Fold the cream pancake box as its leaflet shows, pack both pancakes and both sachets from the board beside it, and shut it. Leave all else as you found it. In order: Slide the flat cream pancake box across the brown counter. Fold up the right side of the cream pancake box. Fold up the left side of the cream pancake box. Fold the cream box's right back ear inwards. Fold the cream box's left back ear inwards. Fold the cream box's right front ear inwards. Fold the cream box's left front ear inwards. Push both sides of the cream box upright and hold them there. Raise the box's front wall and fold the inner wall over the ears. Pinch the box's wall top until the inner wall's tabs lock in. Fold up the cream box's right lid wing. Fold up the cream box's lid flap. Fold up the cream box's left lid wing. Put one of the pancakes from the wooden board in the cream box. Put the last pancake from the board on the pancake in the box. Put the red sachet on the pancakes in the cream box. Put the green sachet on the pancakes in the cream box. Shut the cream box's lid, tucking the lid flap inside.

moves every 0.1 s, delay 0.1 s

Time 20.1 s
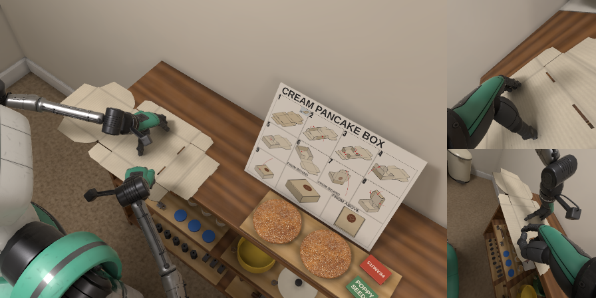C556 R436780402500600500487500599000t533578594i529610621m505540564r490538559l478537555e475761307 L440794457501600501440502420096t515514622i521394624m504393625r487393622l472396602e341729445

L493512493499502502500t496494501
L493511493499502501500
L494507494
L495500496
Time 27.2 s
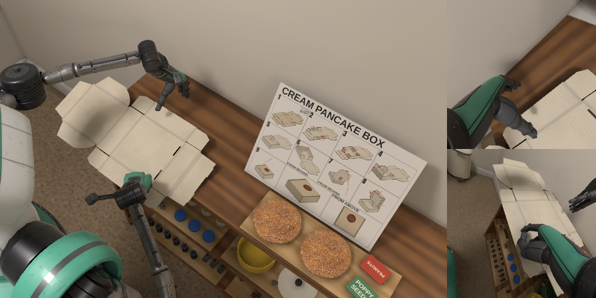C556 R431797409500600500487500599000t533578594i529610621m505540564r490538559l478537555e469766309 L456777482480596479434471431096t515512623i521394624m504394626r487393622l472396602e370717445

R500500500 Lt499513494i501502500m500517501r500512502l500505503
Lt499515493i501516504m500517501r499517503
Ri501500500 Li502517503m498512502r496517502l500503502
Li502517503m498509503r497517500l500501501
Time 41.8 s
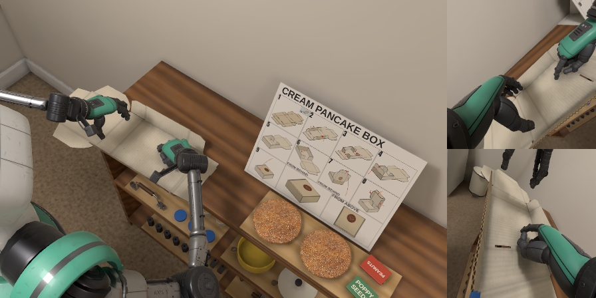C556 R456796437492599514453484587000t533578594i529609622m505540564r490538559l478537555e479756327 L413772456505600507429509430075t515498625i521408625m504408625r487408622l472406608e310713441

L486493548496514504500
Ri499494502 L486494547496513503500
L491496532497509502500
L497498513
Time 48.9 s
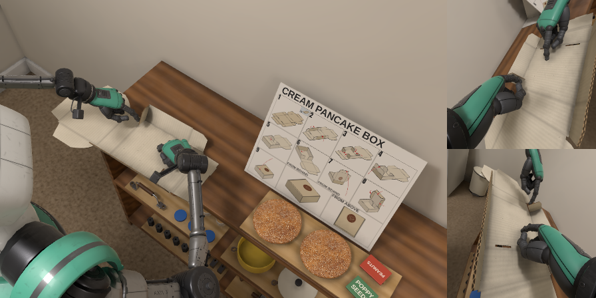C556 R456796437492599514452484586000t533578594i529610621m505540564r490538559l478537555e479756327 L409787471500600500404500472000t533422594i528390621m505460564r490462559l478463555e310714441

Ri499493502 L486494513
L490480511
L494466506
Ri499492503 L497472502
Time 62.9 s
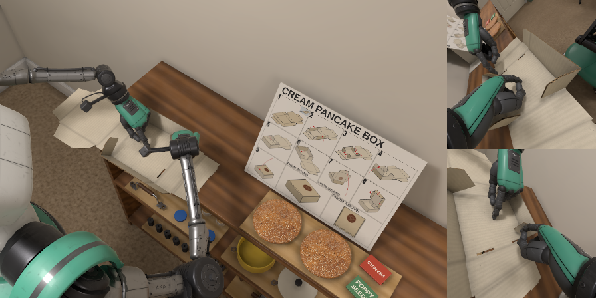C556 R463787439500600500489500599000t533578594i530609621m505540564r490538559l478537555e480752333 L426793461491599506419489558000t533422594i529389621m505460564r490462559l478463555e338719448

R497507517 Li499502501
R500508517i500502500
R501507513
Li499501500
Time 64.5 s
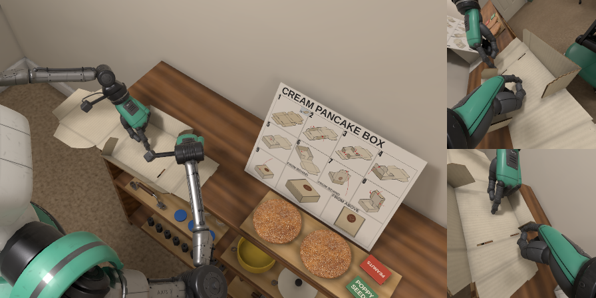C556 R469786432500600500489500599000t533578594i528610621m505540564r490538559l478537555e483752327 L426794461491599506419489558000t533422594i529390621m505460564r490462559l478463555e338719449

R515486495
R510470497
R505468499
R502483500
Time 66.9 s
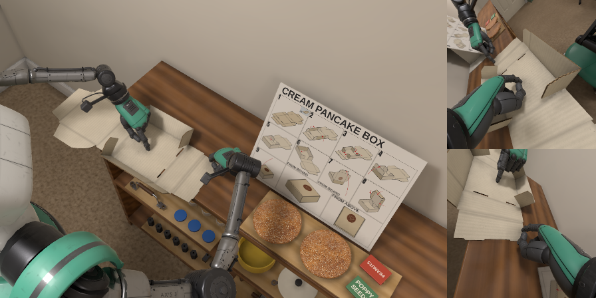C556 R495793426500600500459500591000t533578594i529611621m505540564r490538559l478537555e488747324 L426793461491599506419489558000t533422594i529390621m505460564r490462559l478463555e338719448

R497481500i501497501
R495475497500498500500i500500499
R486473491500493500500i499501499
R479472486500489500500
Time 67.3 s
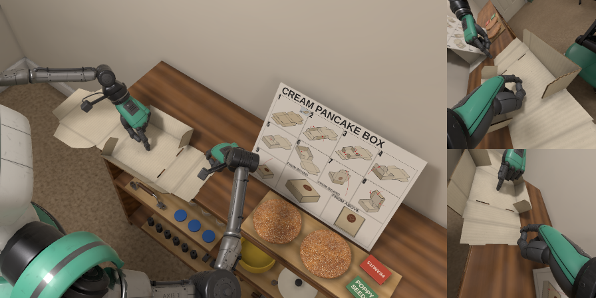C556 R492784424500600500455500589000t533578594i529609622m505540564r490538559l478537555e491744322 L426793461491599506419489558000t533422594i529390621m505460564r490462559l478463555e338719449

R475472483499487500500
R475474483499488501500
R484484489499492501500
hold
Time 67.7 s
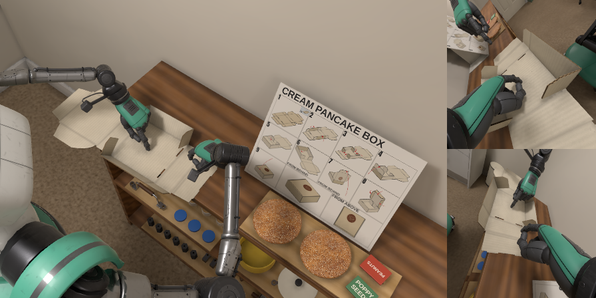C556 R482774417501600500442500582000t533578594i529609621m505540564r490538559l478537555e492743319 L426793461491599506419489558000t533422594i529390621m505460564r490462559l478463555e338719449

hold
hold
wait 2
R500500501
R500499501 Li499505502
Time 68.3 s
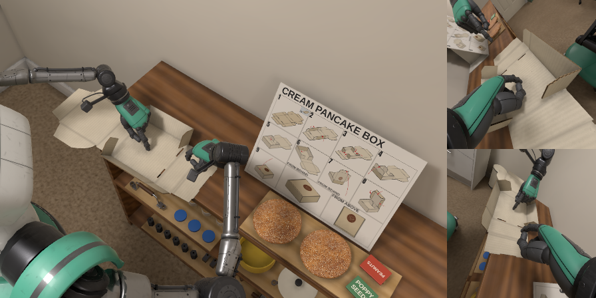C556 R482774417500600499441501581000t533578594i529609621m505540564r490538559l478537555e493742318 L426793461491599506419489558000t533422594i529390621m505460564r490462559l478463555e338719449

hold
R500500501
hold
hold
R486501488500497500500
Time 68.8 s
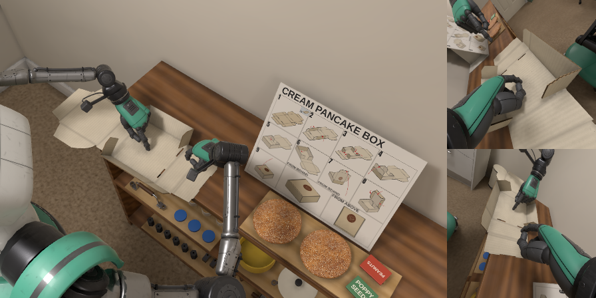C556 R482773417500600499441501581000t533578594i529609621m505540564r490538559l478537555e493742319 L426793461491599506419489558000t533422594i529390622m505460564r490462559l478463555e338719449

R472501475500494500500 Li498505501
R467501470500493500500 Li498505501
R467501470500492500500
R467505470500492501500
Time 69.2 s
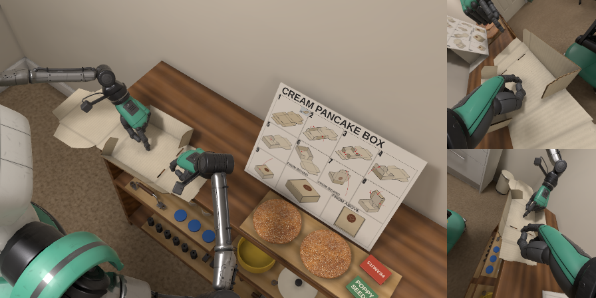C556 R469774406501600500433500575000t533578594i529609621m505540564r490538559l478537555e493743309 L426794461491599506419489558000t533422594i528390621m505460564r490462559l478463555e338719449

R470511473499492501500 Li499506502
R480524482
R490537492499498500500
R497541498 Li499507503
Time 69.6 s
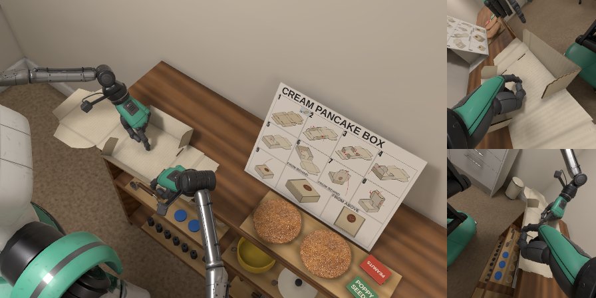C556 R459783398500600500428500570000t533578594i529609621m505540564r490538559l478537555e490746301 L426794461491599506419489558000t533422594i529390621m505460564r490462559l478463555e338719449

R502535502
R510516510
R517498517 Li499506502
R518491520
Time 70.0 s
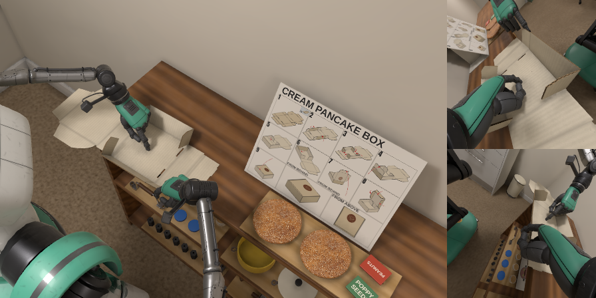C556 R462792400500600499428501569000t533578594i529609621m505540564r490538559l478537555e489748302 L426793461491599506419489558000t533422594i529391622m505460564r490462559l478463555e338719449

R515492520
R510494519
R506496517
R502496516i499501500
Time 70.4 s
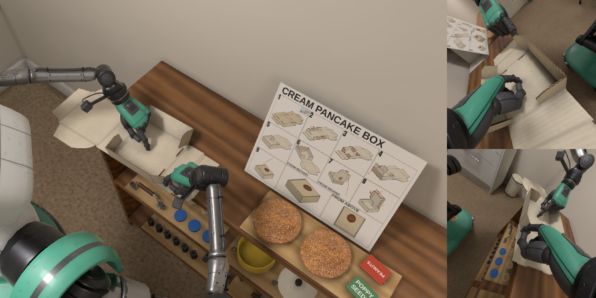C556 R468788409500600499428501569000t533578594i529609621m505540564r490538559l478537555e489748312 L426793461491599506419489558000t533422594i529390621m505460564r490462559l478463555e338719449

R498496517
R495496517
R493497515i500502499
R489498513 Li498505502
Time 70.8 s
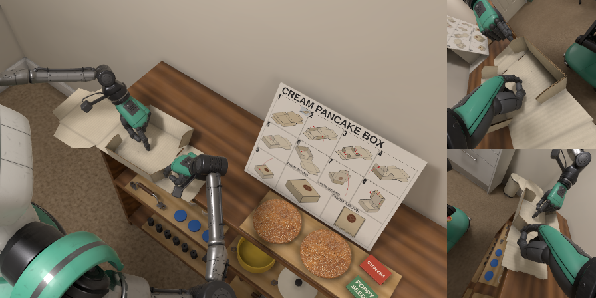C556 R466787415500600499428501569000t533578594i529609622m505540564r490538559l478537555e488749319 L426793461491599506419489558000t533422594i529390621m505460564r490462559l478463555e338719449

R487499512
R486500510i500502499
R484501508
R483502506i500503499 Li499505502
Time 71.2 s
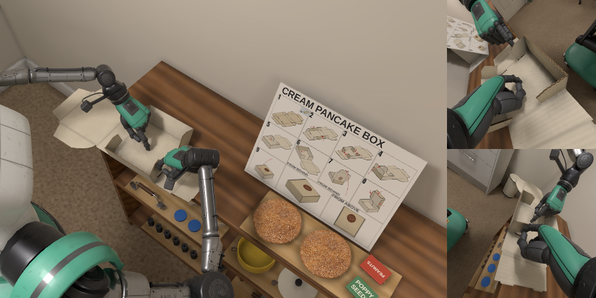C556 R460787420500600499428501569000t533578594i529609621m505540564r490538559l478537555e486750323 L426793461491599506419489558000t533422594i529390622m505460564r490462559l478463555e338719449

R482503504
R482504500
R483506498
R484507496 Li499505501
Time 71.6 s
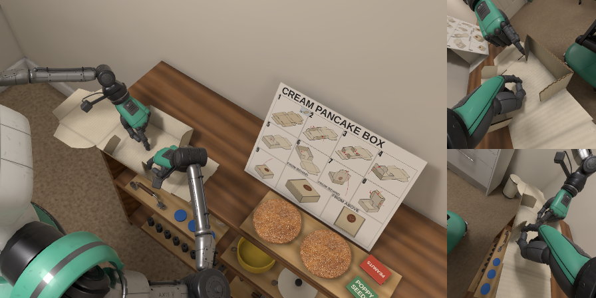C556 R452788420500600499428501569000t533578594i528611621m505540564r490538559l478537555e484752324 L426793461491599506419489558000t533422594i529390622m505460564r490462559l478463555e338719449

R486507494
R492505495i501500500
R497502499
Ri501499500
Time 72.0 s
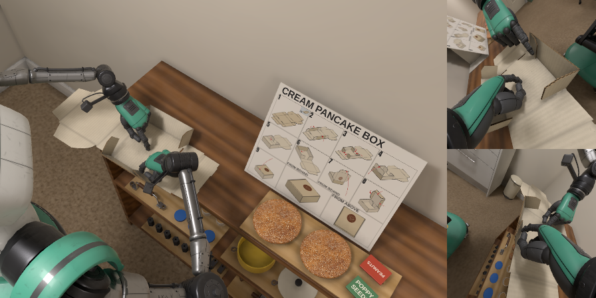C556 R449790418500600500428500570000t533578594i528611621m505540564r490538559l478537555e483753323 L426794461491599506419489558000t533422594i529390621m505460564r490462559l478463555e338719449

Ri501499500 Li498506502
R500501500i502499500
R502500501i502499501
R510496504
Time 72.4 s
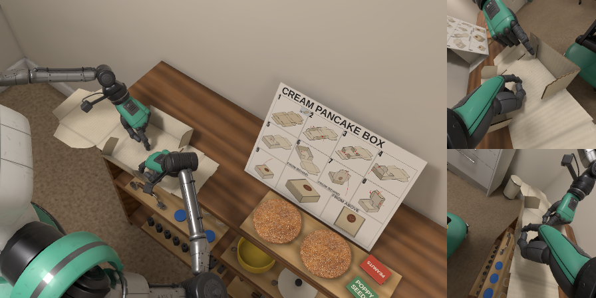C556 R449790419500600500428500569000t533578594i529611621m505540564r490538559l478537555e483753323 L426794461491599506419489558000t533422594i529390621m505460564r490462559l478463555e338719449

R519492507i501498501 Li499506503
R525491506500500500500
R527494501
R526497495i499500500
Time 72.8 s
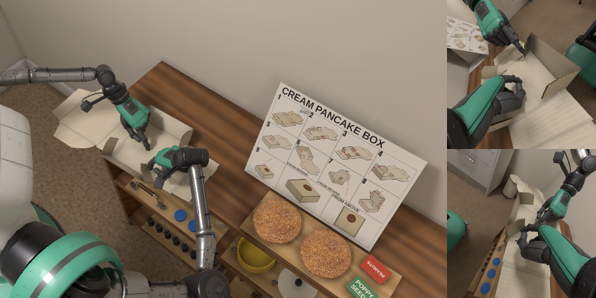C556 R458787420500600500428500569000t533578594i530609622m505540564r490538559l478537555e485750324 L426793461491599506419489558000t533422594i529390622m505460564r490462559l478463555e338719449

R524499491 L497505500i499505502
R518497489 L496499500502497502500i499504501
R513491488 L494490499501493501500i499505501
R509476491 L492477497500490499500
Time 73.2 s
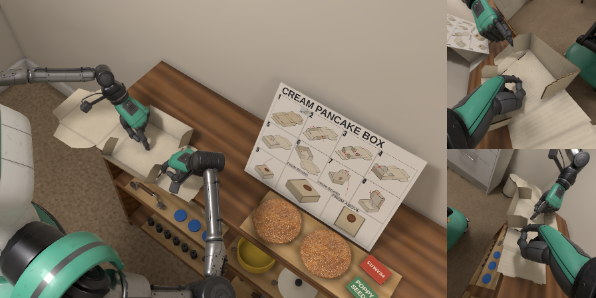C556 R466785415500600500428500569000t533578594i529609622m505540564r490538559l478537555e488748319 L424792461490599506417488554000t533422594i528394623m505460564r490462559l478463555e335718449

R502464493500501500500e510487496 L492467495499487497500i501498499
R485473486503507502500 L493464495498485496500i501496499
R467491477505513505500 L496467494498484496500i501496499
R458500471507516506500 L500474494499483497500e484487497
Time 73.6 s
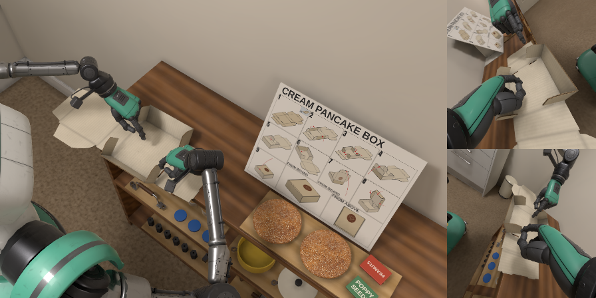C556 R460775410497600504435495576000t533578594i529609622m505540564r490538559l478537555e490746310 L422778459495600502407494535000t533422594i529391622m505460564r490462559l478463555e325712447

R459500472507515506500 L503481496499483499500e489488498
R474500483504509504500 L504486497499483500500
R490500495 L505488497499483500500
L507487498500483500500
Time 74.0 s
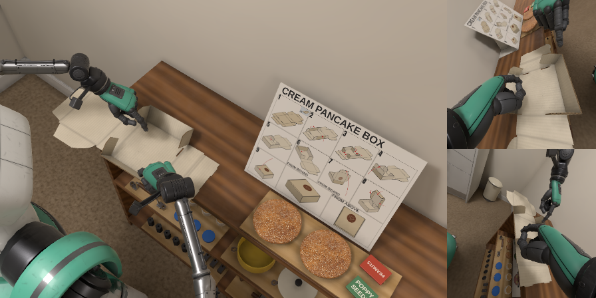C556 R449775402493599512447486584000t533578594i529609622m505540564r490538559l478537555e488748299 L423771457495600501401495513000t533422594i529391622m505460564r490462559l478463555e322709447

L508487497500482500500
L508486496500482500500
L507488496500484500500
L504492498500490500500
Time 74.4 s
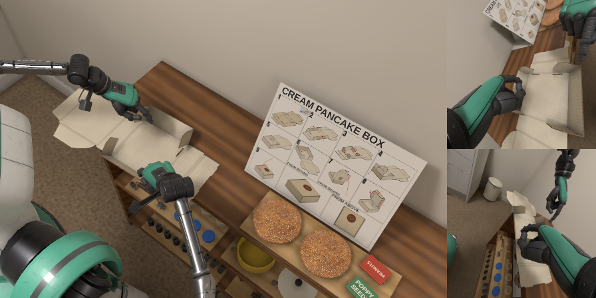C556 R449775402493599511447487584000t533578594i529609622m505540564r490538559l478537555e488748299 L427766456495600500401495487000t533422594i529391622m505460564r490462559l478463555e322707447

L502497499
hold
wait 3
R500500499 L499500499
R500500498
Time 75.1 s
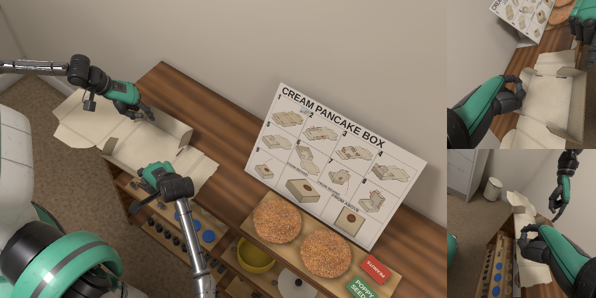C556 R449775402493599511447487584000t533578594i529609622m505540564r490538559l478537555e488748299 L427765456495600499402495481000t533422594i529391622m505460564r490462559l478463555e322706447

L499500499
hold
hold
hold
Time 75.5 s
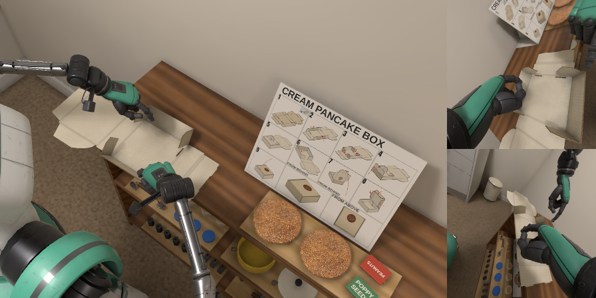C556 R449775402493599511447487584000t533578594i529609622m505540564r490538559l478537555e488748298 L427765455495600499402495482000t533422594i529390622m505460564r490462559l478463555e322706447

Lt500502503i500498499m500500501
L500500500t501521521i498493496m500498513r500501506l501500501
Lt496559532i495486491m500479540r499494531l501503514
Lt487593517i493485489m499440548r496459554l497484544
Lt484587495i495487490m499420530r496422543l493439545
Lt489558483m499437505r497417512l490415515
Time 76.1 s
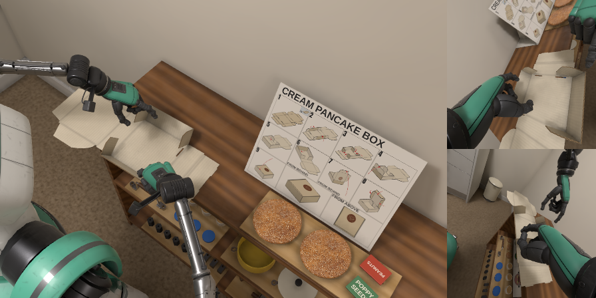C556 R449775402493599511447487584000t533578594i529609622m505540564r490538559l478537555e488748298 L427765455495600499402495482082t525496625i523375612m505422614r488442607l477459589e322706447

Lt495526485i499497497m499469494r501448491l492432484
Lt498509492m500486494r502480491l500473483
Lt498503496r501492496l502493493
Lr500496498l501496495
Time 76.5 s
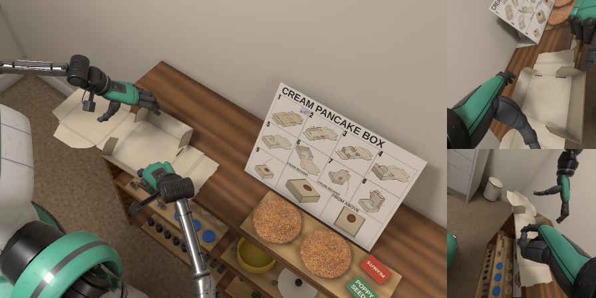C556 R449775402493599511447487584000t533578594i529609622m505540564r490538559l478537555e488748298 L427765455495600499402495482096t517536608i521371607m504372610r488372606l470381590e322706447

Ll499496496
R495502501502502501500 L501501500499497501500t498500499l499496495
R483510502505508502500 L505505501498490502500t499500500
R472516503508513503500 L508508502498485503500
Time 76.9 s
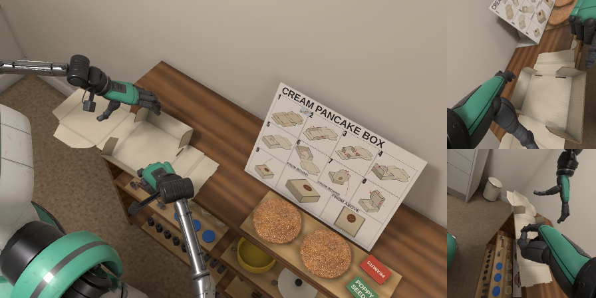C556 R447776403492599513450485585000t533578594i529609622m505540564r490538559l478537555e486750297 L428765455494600498403494478096t515536607i521371607m504370609r487369605l470376585e324706448

R468518503509514504500 L508508502498483503500e514500504
R467517502509514504500 L508508502498483503500e516498504
R468517502509513503500 L509509502498483503500t500500499
R474514502507511502500 L509509502498483503500
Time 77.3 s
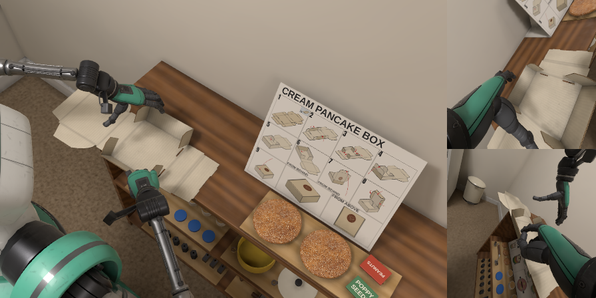C556 R434783405491596527469471591000t533578594i529609622m505540564r490538559l478537555e474760291 L431769456490599493412488455096t515536607i521371607m504370609r487369605l469375584e331706449

R486507501504506501500 L508509502498483503500
L508509503498482503500
R500500500 L509509502498483503500
L509508502498483503500
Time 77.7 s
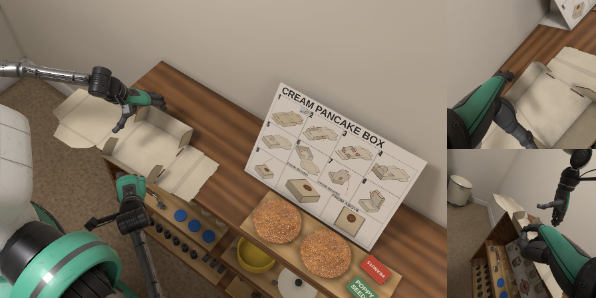C556 R429786405492594533477466591000t533578594i529609622m505540564r490538559l478537555e468763290 L434773457489599488425483436096t515536606i521371607m504370609r487369605l469375584e337708450

L508508502498483504500
L507507502498486503500
L504504501499492501500e510498501
Le503496501
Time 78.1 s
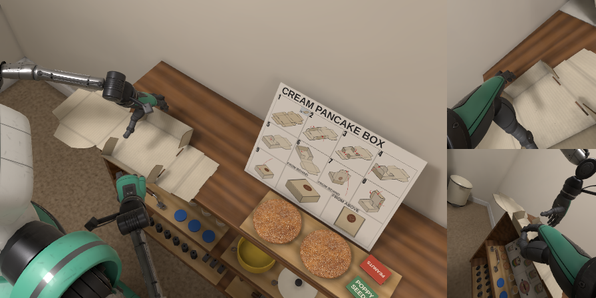C556 R429786405492594533477466591000t533578594i529609622m505540564r490538559l478537555e468763290 L438776458487597482443478421096t515536606i521371607m504370609r487369605l469375584e345709450

hold
hold
hold
Li503504505m500504505r498504505
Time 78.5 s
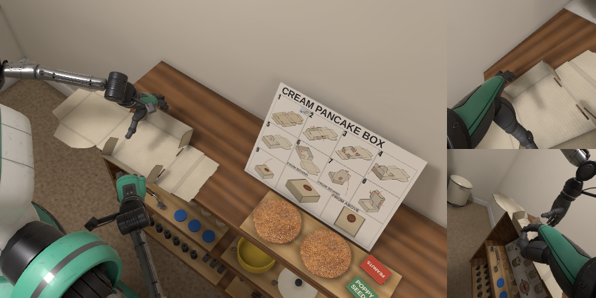C556 R429786405492594533477466591000t533578594i529609622m505540564r490538559l478537555e468763290 L438776458488597481445478419096t515536606i521371607m504370609r487369605l469375584e346708450

Li505493495m500504506r496499502
Li505491493m500502505r497498500
Li503489491m500498501r498494497
Lm500495499r499495497
